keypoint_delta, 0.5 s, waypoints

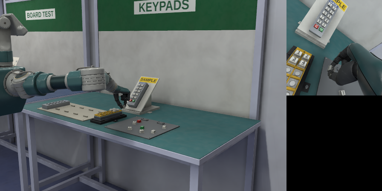R -111 389 1663, 17 97 18, 69 -24 68, 3, tips 15 33 124, 16 58 125, 6 45 63, -10 42 56, -22 42 51. Base. Camera 1300, 0 20 98, 100 0 0

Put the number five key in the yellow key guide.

R410515535509496515501496510t501511497i502489496m500499500r500500500l501499501
